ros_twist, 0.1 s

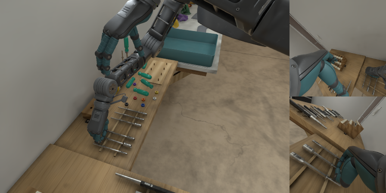R 568 -135 5, 0 0 -100, 84 54 0, 0, tips 18 36 106, 19 53 108, 7 43 65, -10 41 57. L 515 -7 422, 0 0 -100, -100 0 0, 96, tips 15 12 123, 21 -106 124, 4 -106 125, -13 -107 122. Base. Camera 733 369 667, -46 -60 -65, -79 61 0

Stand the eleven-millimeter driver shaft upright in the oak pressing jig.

right_twist: {linear: {x: -0.019, y: 0.008, z: 0.080}, angular: {x: -0.54, y: -0.35, z: 0.00}}
right_gripper: {position: 0.000}
right_thumb: {thumb_x: 0.000, thumb_y: 0.000, thumb_z: 0.000}
right_index: {index_x: 0.000, index_y: 0.000, index_z: 0.000}
right_middle: {middle_x: 0.000, middle_y: 0.010, middle_z: -0.015}
right_ring: {ring_x: 0.000, ring_y: 0.010, ring_z: -0.005}
left_twist: {linear: {x: 0.000, y: 0.000, z: 0.000}, angular: {x: 0.00, y: 0.00, z: 0.00}}
left_gripper: {position: 0.096}
left_thumb: {thumb_x: 0.000, thumb_y: 0.000, thumb_z: 0.000}
left_index: {index_x: 0.000, index_y: 0.000, index_z: 0.000}
left_middle: {middle_x: 0.000, middle_y: 0.000, middle_z: 0.000}
left_ring: {ring_x: 0.000, ring_y: 0.000, ring_z: 0.000}
cmd_vel: {linear: {x: 0.000, y: 0.000}, angular: {z: 0.00}}
